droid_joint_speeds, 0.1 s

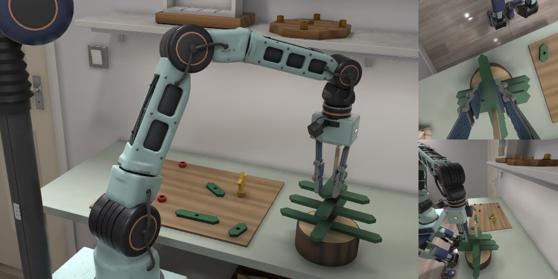R joints 17 22 -34 88 13 74 -45, 395 -334 212, 0 0 -100, 13 99 0, 29. Torso joints 317. Base. Camera -661 -467 746, 85 36 -38, 39 -92 2

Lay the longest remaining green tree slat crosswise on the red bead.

[-0.01, -0.03, -0.01, 0.03, -0.01, -0.03, 0.01, 0.68, -0.001, 0.000, 0.000, 0.00]
